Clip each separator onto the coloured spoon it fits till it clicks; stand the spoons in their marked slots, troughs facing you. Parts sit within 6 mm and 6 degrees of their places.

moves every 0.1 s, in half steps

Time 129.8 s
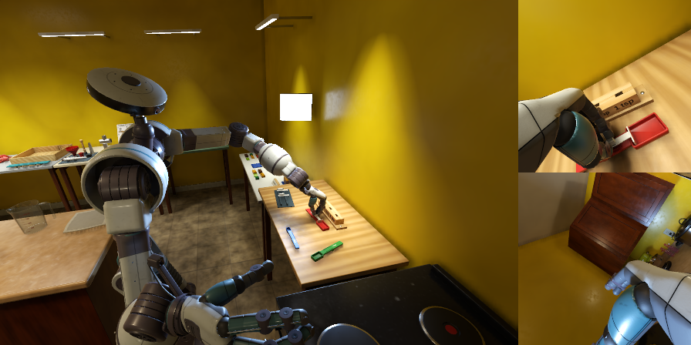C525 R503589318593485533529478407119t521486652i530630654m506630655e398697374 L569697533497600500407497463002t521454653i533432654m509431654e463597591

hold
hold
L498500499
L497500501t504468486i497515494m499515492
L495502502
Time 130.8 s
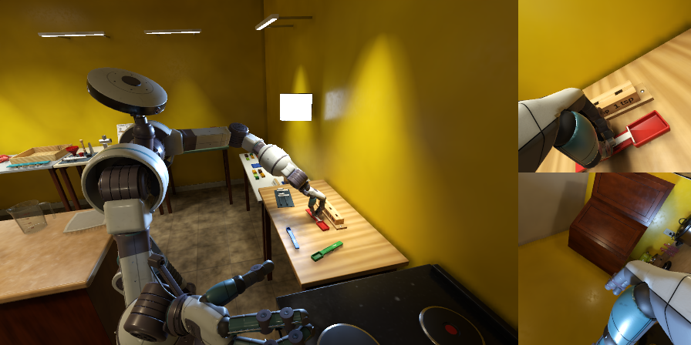C525 R504589318593485533529478407119t521486652i530630654m506630655e398697374 L568698533497600500407497463002t521453653i534432654m510431654e462598592

L500514500
L500522500
L499528502
L499530502
L499530502
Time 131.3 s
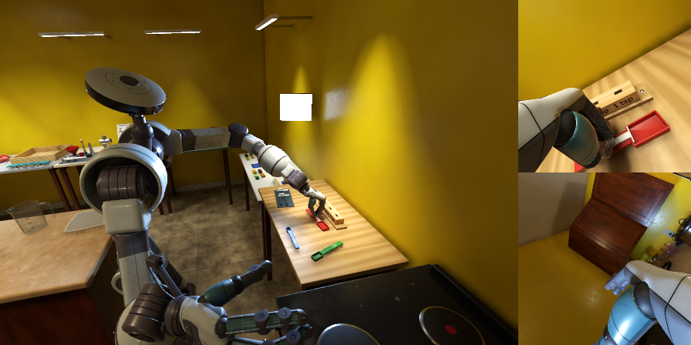C525 R503589317593485533529478407119t521486652i530630654m506630655e398697374 L569699533498600500407498463001t521454653i534433654m509431653e462598591

L499522502
L499510502
L499500502
L499494502
L499488502
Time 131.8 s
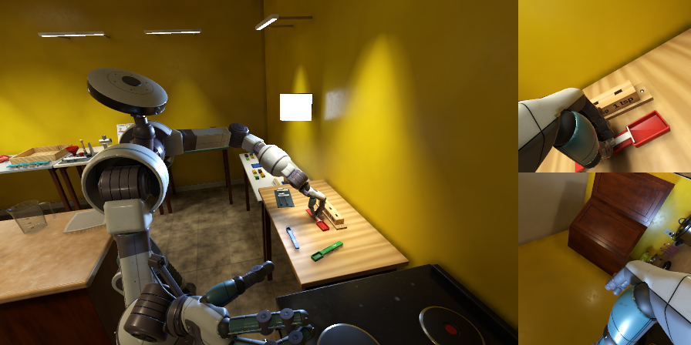C525 R504590318593485533529478407119t521486652i530630654m506630655e398698373 L568699533497600500407497463002t521454653i534433654m510431654e462598592

L500484500
L500484500
hold
hold
L500502500
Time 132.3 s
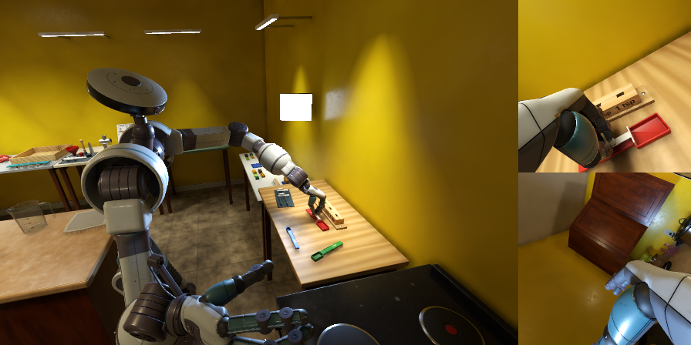C525 R503589317593485533529478407119t521486652i530630654m506630655e398697373 L568696533497600500407497463002t521454653i534432654m510431654e462597592

hold
hold
L500494500498500504500
L501488498498500510500
L503486497495498517500
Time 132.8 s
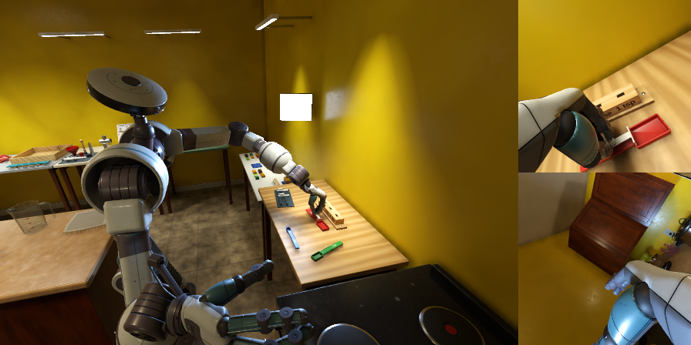C525 R503589318593485533529478407119t521486652i530630654m506630655e398697373 L568694533492600499407493463002t521454653i534433654m510431654e463596592

L505492494492498523500
L504498495493500521500
L504498495495500515500
L500500500496500509500
L500500500498500504500
